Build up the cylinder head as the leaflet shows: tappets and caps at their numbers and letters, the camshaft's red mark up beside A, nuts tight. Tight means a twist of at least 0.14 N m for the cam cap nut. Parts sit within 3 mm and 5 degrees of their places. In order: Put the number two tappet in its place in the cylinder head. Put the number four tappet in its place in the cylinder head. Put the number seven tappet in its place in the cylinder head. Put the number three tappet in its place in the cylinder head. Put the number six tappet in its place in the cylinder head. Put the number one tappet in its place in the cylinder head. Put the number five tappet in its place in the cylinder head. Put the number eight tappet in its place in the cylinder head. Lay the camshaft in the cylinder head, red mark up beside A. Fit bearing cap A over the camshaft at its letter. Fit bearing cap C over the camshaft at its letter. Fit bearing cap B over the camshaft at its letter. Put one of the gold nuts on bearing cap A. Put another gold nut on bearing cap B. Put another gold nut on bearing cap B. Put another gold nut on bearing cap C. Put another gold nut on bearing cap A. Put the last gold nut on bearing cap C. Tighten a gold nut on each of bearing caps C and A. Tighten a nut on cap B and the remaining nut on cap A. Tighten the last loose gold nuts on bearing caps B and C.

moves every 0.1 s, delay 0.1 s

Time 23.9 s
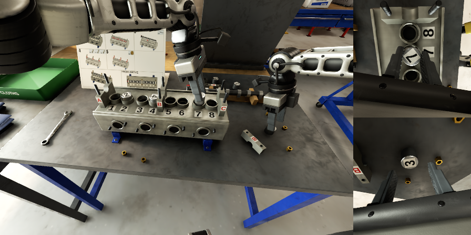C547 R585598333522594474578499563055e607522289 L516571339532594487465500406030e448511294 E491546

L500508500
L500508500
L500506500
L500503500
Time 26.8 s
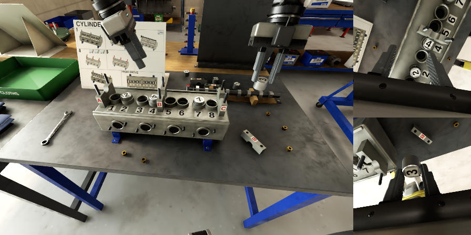C547 R550553336489594468593499464030e597506294 L467549357534594506516500401055e420500287 E491546

R443480506500535501500e480482507 L444496521500480500500
R441484507500533500500 L444504521500480500500
R440487507500531500500 L446513520500479500500
R439489507501528500500 L450524518500480501500
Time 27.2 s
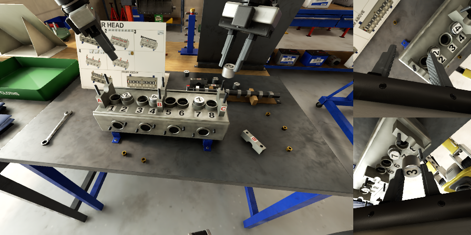C547 R525546338475594477565499424030e587499298 L443550365531594515545500411055e414503286 E491546

R438492507501525501500 L456534516500481501500
R437496506500518501500 L464544513500482500500
R437499506500511500500 L471551511500483500500
R437505506500505500500 L478555508500484500500
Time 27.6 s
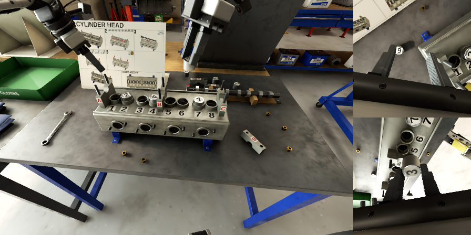C547 R501543341470594484544499410030e575495301 L428565371527594522565499424055e410510287 E491546

R439512505 L485556506501486500500
R446524504e452510510 L491555504501489501500
R454533504 L495550502500491501500
R467540504 L498539501500494500500
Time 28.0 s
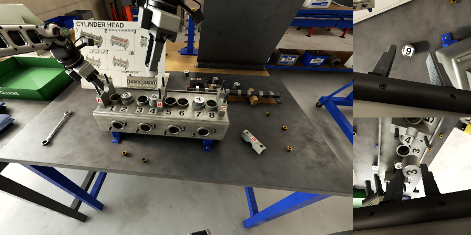C547 R477550342469594485541499409030e554497307 L422589373521594527578500437055e407520288 E491546

R479543503 L499527501500496500500
R491539502 L500514500
R497529500
R500516500
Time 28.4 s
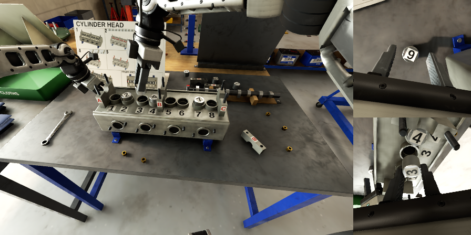C547 R469567343469594485541499409030e544505310 L422599373520594527581500441055e408527289 E491546

hold
hold
hold
R500502500
R499505500
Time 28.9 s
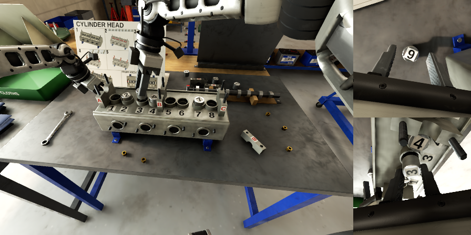C547 R469569343469594486541500409030e544507310 L422599373520594527581500441055e408527289 E491546

R499507500
R500508500
R500509500
R500509500
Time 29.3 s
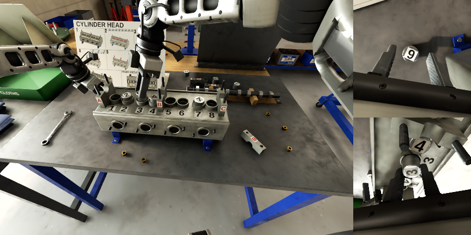C547 R468572343469594485541500409030e544509311 L422598373520594528581500441055e408527289 E491546

R500507500
R500505500
hold
R501501500
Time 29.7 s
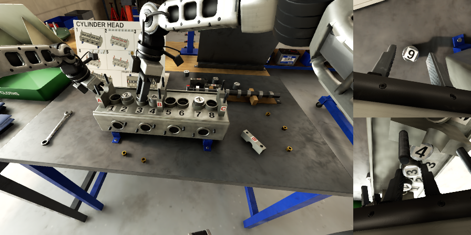C547 R468575343469594486541500409030e544510311 L422598373520594528581500441055e408527289 E491546

hold
hold
L501505500
R500501500 L501510500
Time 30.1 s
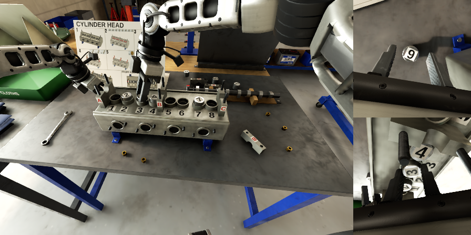C547 R468575343469594486541500409030e544510311 L422598373520594528581500441055e408527289 E491546

L500512500
L499510501
L500507501
R500501500500500500515 L500505500500500500460
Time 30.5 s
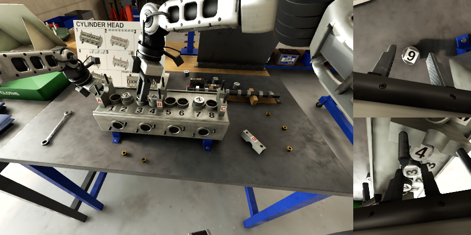C547 R468575343469594486541500409030e544510311 L422603373520594528581500441055e408529289 E491546

L500502500501500500460
L500501500500500500463
L500500500
R500499500 L500498500
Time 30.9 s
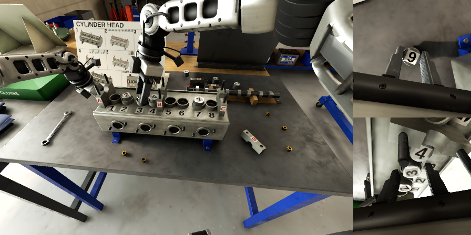C547 R468575343469594486541500409045e544510311 L422604373520594528581500441030e409530289 E491546

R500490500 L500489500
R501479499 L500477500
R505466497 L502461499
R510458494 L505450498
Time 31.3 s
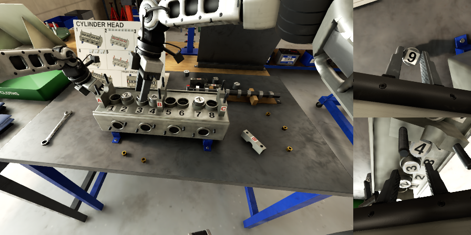C547 R469571343469594486541500409045e544508311 L422599373520594527581500441030e408527289 E491546

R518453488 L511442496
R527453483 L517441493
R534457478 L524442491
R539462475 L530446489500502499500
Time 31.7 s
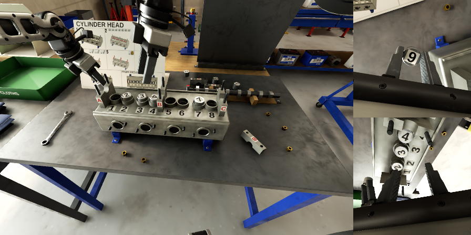C547 R476552339469594486541500409045e553497307 L426577371520594528581500441030e406513286 E491546

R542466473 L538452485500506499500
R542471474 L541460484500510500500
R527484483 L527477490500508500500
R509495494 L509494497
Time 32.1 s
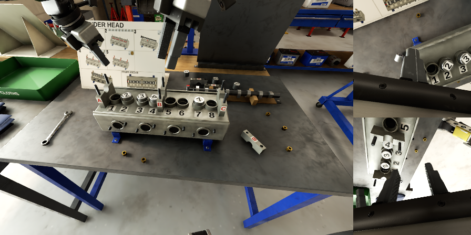C547 R493538328469594486541501409045e572489299 L441556366522594527576500435000e408501282 E491546

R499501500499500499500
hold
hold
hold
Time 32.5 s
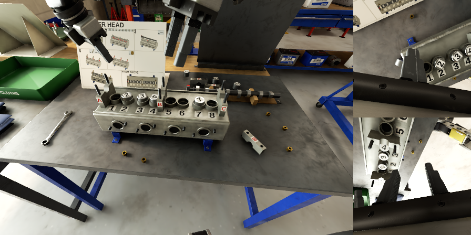C547 R495536326469594486541500409045e574489297 L444554365523594526574500433000e408501282 E491546

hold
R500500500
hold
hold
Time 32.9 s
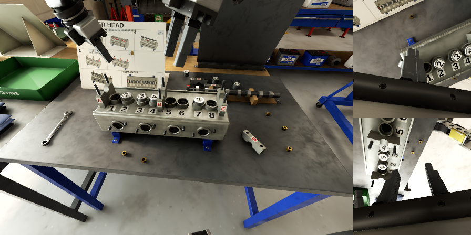C547 R495536326469594486541500409045e574489297 L444554365524594526574500433000e408501282 E491546

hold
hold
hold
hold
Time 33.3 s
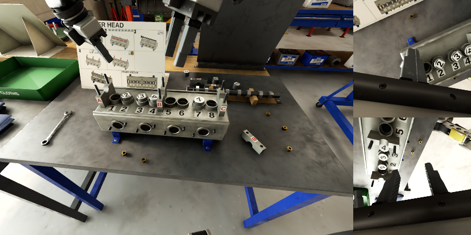C547 R495536326469594486541500409045e574489297 L443554365524594526574500433000e408501282 E491546

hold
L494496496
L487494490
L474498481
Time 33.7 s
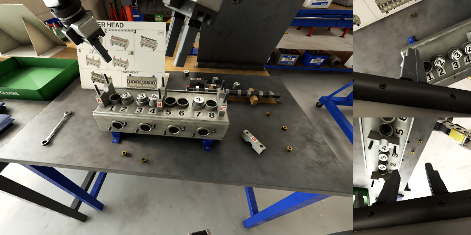C547 R495536326469594486541500409045e574489297 L442553364523594526574500433000e408500281 E491546

L465506475
L465516475501501499500
L471526479503502497540
L479540485507505493540
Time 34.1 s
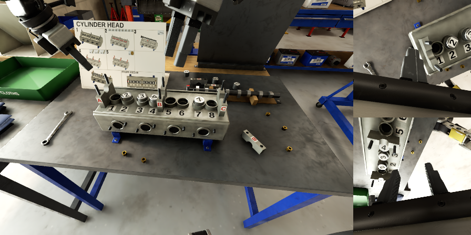C547 R495536326469594486541500409045e574489297 L429557354525593527574500432003e395500272 E491546

L485551489511508489529e466535477
L492556493514510484500e470543479
L497556496515510482500e476552483
L499555498514509483500e484555488
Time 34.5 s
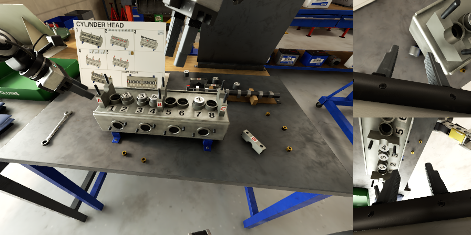C547 R495536326469594486541500409045e574489297 L423579350545581538565499424048e381514263 E491546

L499551499512508486500
L500540499508506491500
L500528500505503495500
L501514500502501497500
